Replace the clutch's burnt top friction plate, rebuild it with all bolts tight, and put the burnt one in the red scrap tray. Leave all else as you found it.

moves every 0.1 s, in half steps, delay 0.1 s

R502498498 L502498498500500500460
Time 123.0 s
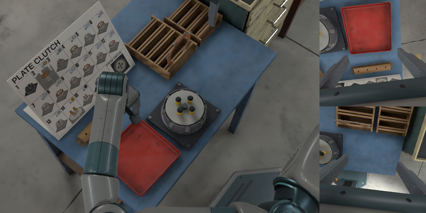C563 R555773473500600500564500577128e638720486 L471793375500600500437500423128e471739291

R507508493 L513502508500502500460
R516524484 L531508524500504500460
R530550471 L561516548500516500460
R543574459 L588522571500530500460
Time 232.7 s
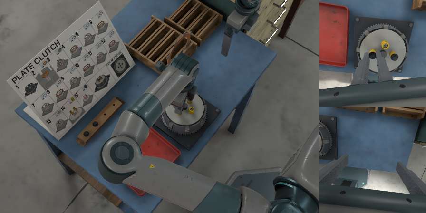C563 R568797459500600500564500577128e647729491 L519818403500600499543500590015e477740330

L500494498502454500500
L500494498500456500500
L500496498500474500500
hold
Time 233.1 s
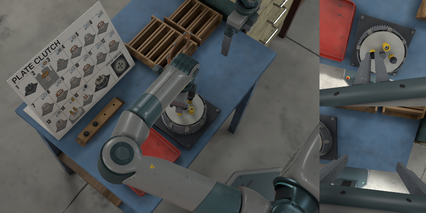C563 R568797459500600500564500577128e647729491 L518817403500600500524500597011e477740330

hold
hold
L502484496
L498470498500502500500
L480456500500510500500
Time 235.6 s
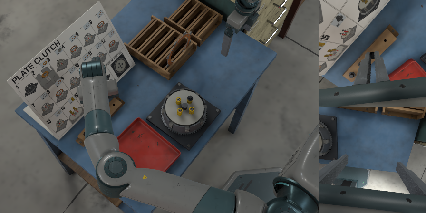C563 R568796459500600500564500577128e647729491 L450833408500600500598500522011e473758326

hold
L500500498
L500502498
L500506498
L502508498
L502510498
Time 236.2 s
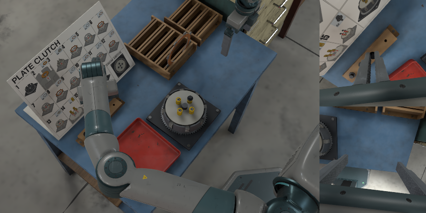C563 R568797459500600500564500577128e647729491 L450833408500600500598500522011e473758326

L502510498
L502512498
L502512498
L500512498
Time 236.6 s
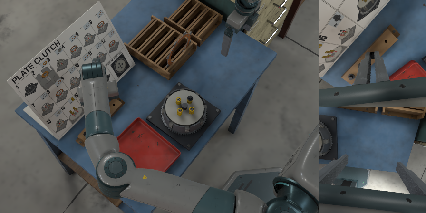C563 R568797459500600500564500577128e647729491 L450835408500600500598500522011e473759326

L500510498
hold
hold
hold
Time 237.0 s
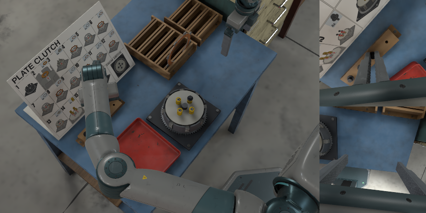C563 R568796459500600500564500577128e647729491 L450837408500600500598500522011e473761326

L502500498500500500510
L502500498500500500508
hold
hold
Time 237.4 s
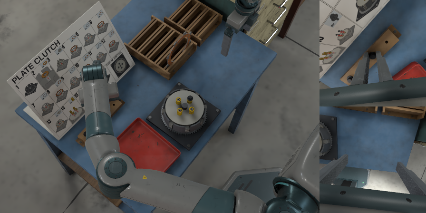C563 R568797459500600500564500577128e647729491 L450838408500600500598500522019e473761326

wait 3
L500486498
L502470498500504500500
L516440500500522500500
L536416500500546500500
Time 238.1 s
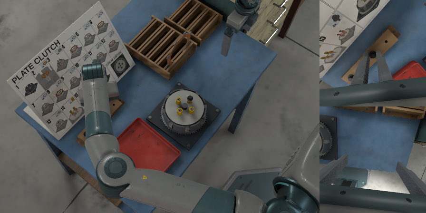C563 R568797459500600500564500577128e647729491 L450835408500600500598500521019e473760326

L564408502500580500500
L584416504500606500497e502454496
L598434506500624498500e504464502
L602448506498630498500
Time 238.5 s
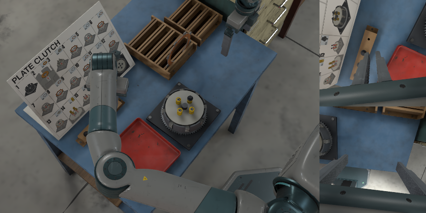C563 R568796459500600500564500577128e647729491 L461821409499600500596501473016e473752324

L602460506498630498500
L602468506498630498500
L602474506498630498500
L602478506500632498500
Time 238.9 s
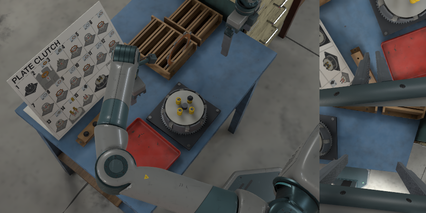C563 R568797459500600500564500577128e647730491 L478814410499600500550500414016e474748325

L602482506500632500500
L602484506500632500500e510498531
L602488506498630500500e512494534
L602490506498630498500
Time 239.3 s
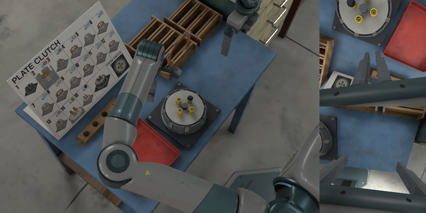C563 R568796459500600500564500577128e647729491 L495811412499600500475500403016e475748329

L602496506498630498500
L600500506500630498500
L602504506500630498500
L598510506500628500500
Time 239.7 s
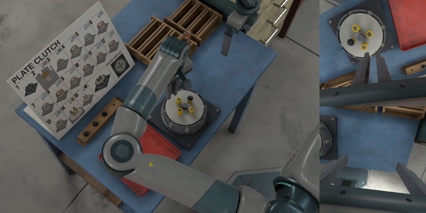C563 R568797460500600500564500577128e647729491 L513811414500600500414500448016e477748335

L586520504500612500500
L568530502500588500500e515524538
L540540499500552498500e509526523
L520542498500526498500
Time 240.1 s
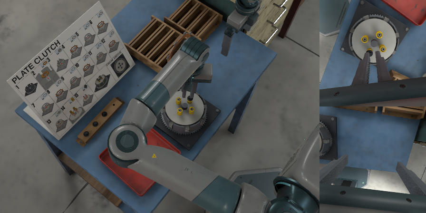C563 R568797460500600500564500577128e647729491 L527814415499600500400499509016e480751343

L504530499
hold
hold
hold
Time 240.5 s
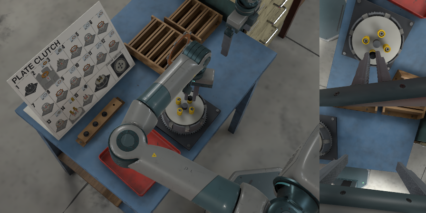C563 R568797459500600500564500577128e647729491 L528819415500600500401500516016e481754344

hold
L500500496500498500484
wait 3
L500502496500498500500
L500504496500494500500
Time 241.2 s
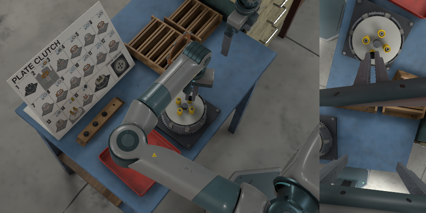C563 R568797460500600500564500577128e647729491 L528819415500600500401500515011e481754344

L500506496500482500500
L500506496500464500500
L500506496500440500500
L500506496498416500500
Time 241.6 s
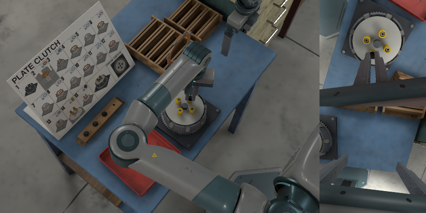C563 R568796459500600500564500577128e647729491 L528819415500600501400500507011e481754344

L500506496498392500500
L500506496498376500500
L500504496500366500500e502492502
L500502496500362500500
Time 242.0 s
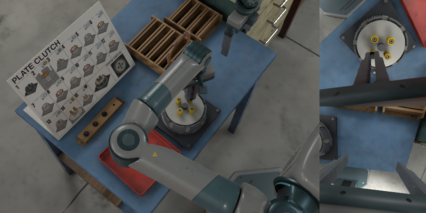C563 R568797460500600500564500577128e647729491 L528819415499600500411500454011e481753345

L500502496500362500500
L500500496500362498500
L500500496500362500500
L502500498500360500500e502486500
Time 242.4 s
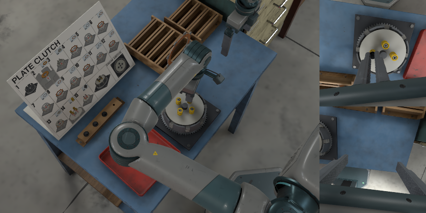C563 R568797460500600500564500577128e647729491 L528819415500600500471500404011e481751344

L502500498500362500505
L502500498502362500500
L502500498502364500500
L502500498502364500500
